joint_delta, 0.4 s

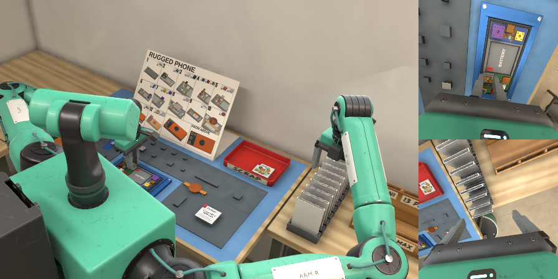R joints 90 37 -64 84 -93 116 -133, 648 -246 237, 0 0 -100, 0 -100 0, 110. L joints 79 78 -84 130 85 -88 -28, 417 360 35, 0 0 -100, -98 -18 1, 21. Torso joints 522. Base. Camera -246 -593 996, 59 54 -60, 70 -72 5

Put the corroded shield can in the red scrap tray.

R498501499501499498499500 L543406515449534454541494 T503
